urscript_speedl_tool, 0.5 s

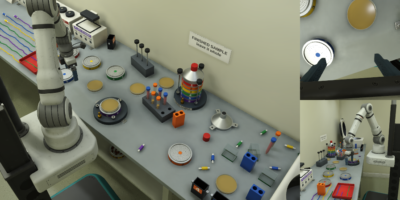R -411 1087 1238, 0 100 0, 53 0 -85, 110. Base. Camera 1203, 0 72 69, 100 0 0

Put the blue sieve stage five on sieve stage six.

speedl(in_tool([-0.070, -0.201, 0.056, -0.01, -0.01, 0.24]), a=5)
rq_move(1)
set_base([0.000, 0.000, 0.000])
